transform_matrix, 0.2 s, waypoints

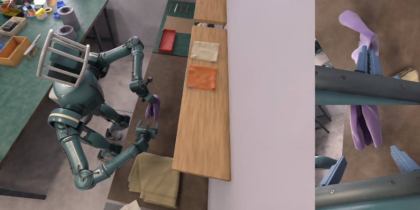R 469 -92 966, -1 83 -55, 100 0 -1, 94. L 466 45 1017, 33 21 -92, 78 -61 14, 3. Base. Camera 598 -537 1929, -9 52 -85, 99 17 0
right matrix: 0.003 1.000 -0.006 0.469 0.551 0.004 0.835 -0.092 0.835 -0.006 -0.551 0.966; gripper: 0.094
left matrix: 0.531 0.779 0.333 0.466 0.762 -0.611 0.215 0.045 0.371 0.140 -0.918 1.017; gripper: 0.003
base: 0.000 0.000 0.000

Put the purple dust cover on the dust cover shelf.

right matrix: 0.001 1.000 -0.005 0.469 0.507 0.004 0.862 -0.066 0.862 -0.004 -0.507 0.952; gripper: 0.100
left matrix: 0.528 0.782 0.332 0.466 0.763 -0.608 0.217 0.045 0.372 0.139 -0.918 1.017; gripper: 0.005
